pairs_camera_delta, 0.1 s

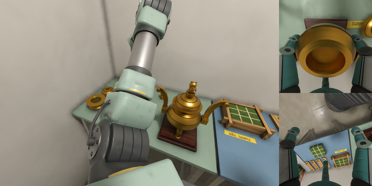R 420 184 137, 0 80 60, -28 -58 77, 142, tips 0 -82 147, 71 41 147, -71 41 147. L -18 -80 754, 1 80 60, -99 7 -8, 142, tips 0 79 146, 68 -39 147, -71 -41 146. Base. Head 74 37. Camera 518, 0 -80 -60

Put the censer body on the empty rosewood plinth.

R: position x=+0 y=+0 z=+0 rotation rx=+0.0 ry=+0.0 rz=-0.1 | L: position x=+1 y=+3 z=+3 rotation rx=+0.1 ry=+0.0 rz=+0.0 grip=-14 thumb thumb_x=+0 thumb_y=-26 thumb_z=+4 index index_x=-43 index_y=+18 index_z=+4 middle middle_x=+47 middle_y=+24 middle_z=+5 | base forward=+0 left=+0 turn_left=+0.0
